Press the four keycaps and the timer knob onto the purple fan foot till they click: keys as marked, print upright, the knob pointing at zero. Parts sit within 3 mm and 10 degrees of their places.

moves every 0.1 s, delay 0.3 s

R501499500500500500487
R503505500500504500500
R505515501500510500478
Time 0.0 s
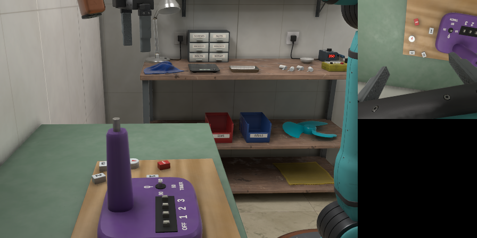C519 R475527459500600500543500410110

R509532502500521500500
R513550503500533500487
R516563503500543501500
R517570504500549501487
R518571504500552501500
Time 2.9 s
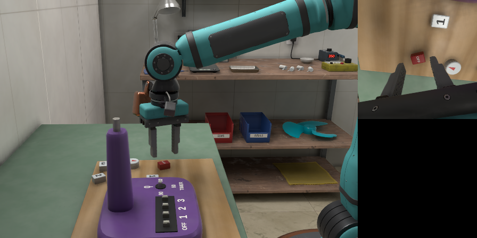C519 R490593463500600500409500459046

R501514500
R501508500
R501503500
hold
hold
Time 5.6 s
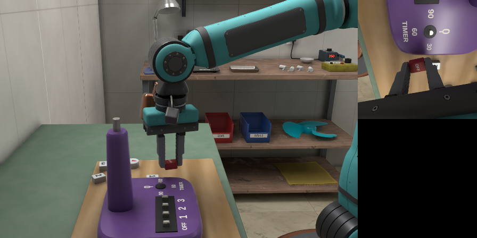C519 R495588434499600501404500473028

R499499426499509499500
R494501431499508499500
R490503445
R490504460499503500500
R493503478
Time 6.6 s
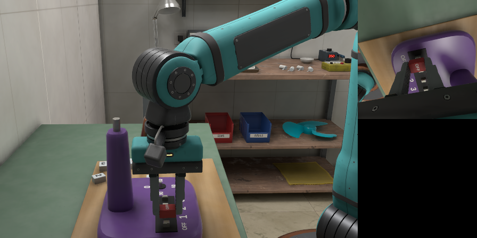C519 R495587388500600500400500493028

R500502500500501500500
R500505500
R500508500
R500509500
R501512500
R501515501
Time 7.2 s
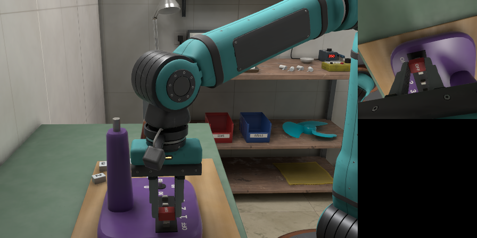C519 R494589388500600500400500493028

R501520500
R500521500
R500522500
R500521500
R501515500
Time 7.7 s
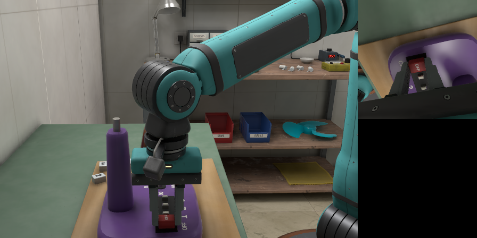C519 R494592388499600500400499494028

R501509500
R501503500
R501498500
R501497500
hold
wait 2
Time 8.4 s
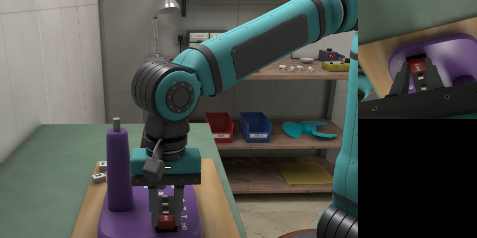C519 R494592388500600500400500494028

R501497500500500500518
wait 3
R501494503
R501485506
R505478517500501500500
R510476531
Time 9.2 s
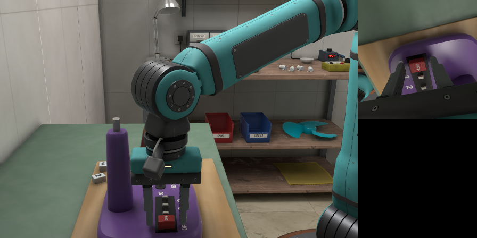C519 R494592387500600500400500494046

R512481548500502500500
R509487562
R502495570500500500500
R494500573
R487505574500498500500
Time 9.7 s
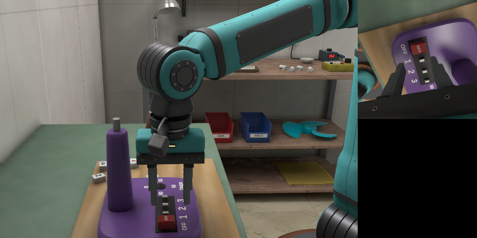C519 R496585396500600500400500495046

R481509573
R476514569501498500500
R474519562
R474522549
R479522534
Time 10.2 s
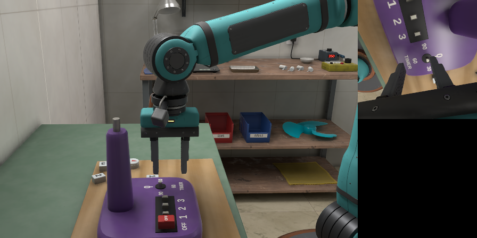C519 R494585424500600499400500494046

R486518519
R492510509
hold
hold
hold
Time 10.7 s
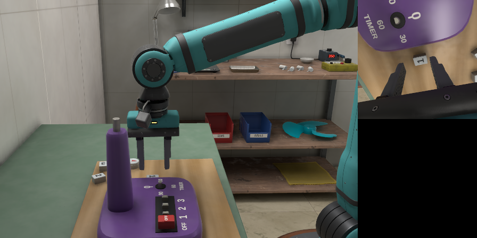C519 R485594443501600500400500493046

hold
R501506500500499501500
R501513500
R501517500
R501517500
R501512500
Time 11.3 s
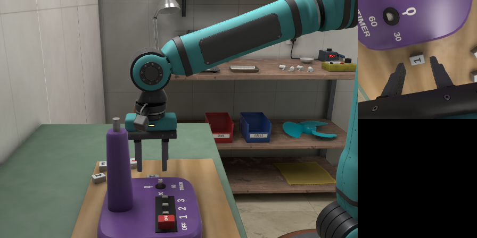C519 R484595444500600500400500492046

R501507500
hold
hold
R501499500500500500460
R501499500500500500460
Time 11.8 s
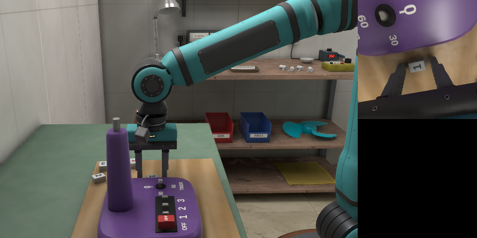C519 R484601444500600500400500492046

R501499500500500500460
R501499500500500500472
hold
hold
R499492500500491500500
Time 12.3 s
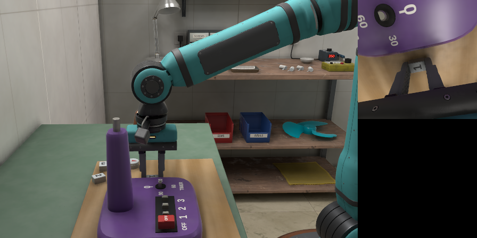C519 R484602444500600500400500492028

R496485500500482500500
R493474499500468500500
R490464498500458500500
R489454494500451500500
R488448490500449500500
R490443484500448500500
R492440478500447500500
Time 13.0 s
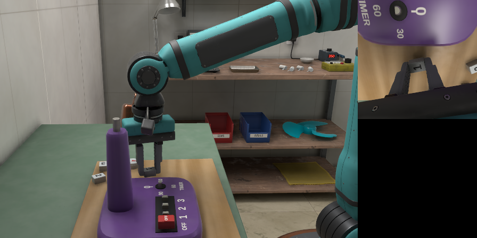C519 R482595444500600500407500463028

R496439472500447500500
R500440467500447500500
R507445462500447500500
R514451457499447500500
R522461452499447500500
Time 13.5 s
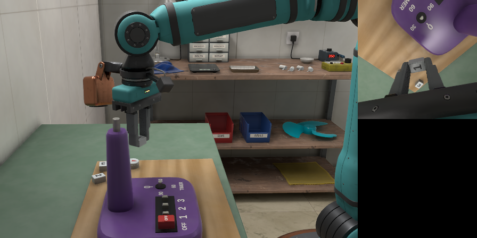C519 R478573437500600501455500410028

R528472449499447500500
R531485447500447500500
R532499447500447499500
R528515450500446499500
R523531455500447499500
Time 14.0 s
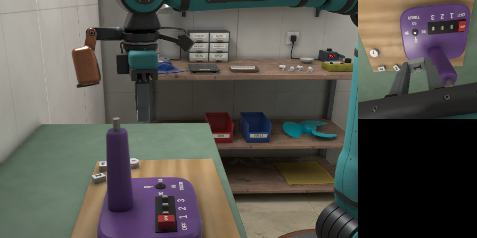C519 R483554419499600500528501404028

R516548464499447499500
R510561473499448500500
R506568483499452500500
R503566490499458500500
R502553495500469500500
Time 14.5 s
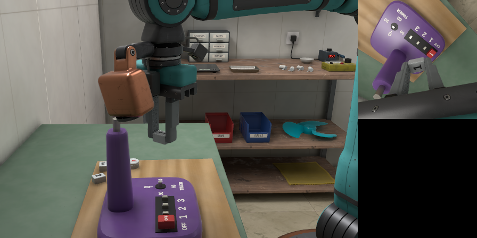C519 R493561400500600501586501449028

R501537498500479500500
R501520500500488500500
R501509500
hold
hold
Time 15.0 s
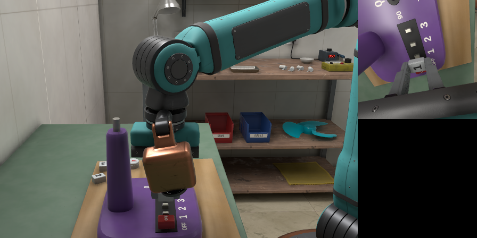C519 R494585395500600500600500502028

hold
hold
R500503501
R500507501
R500509501
R501510501
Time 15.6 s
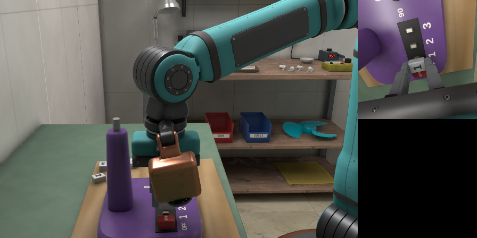C519 R494587395500600500600500507028

R501511501
R501514501
R500518500
R501521500
R500522500
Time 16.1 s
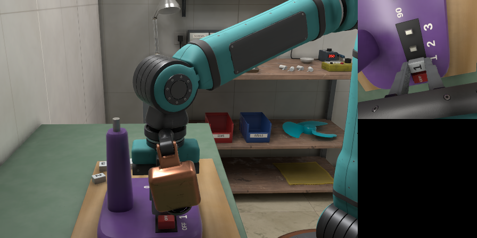C519 R494592395500600500600500507028

R500521500
R501515501
R501509501
R501503501
R501498501
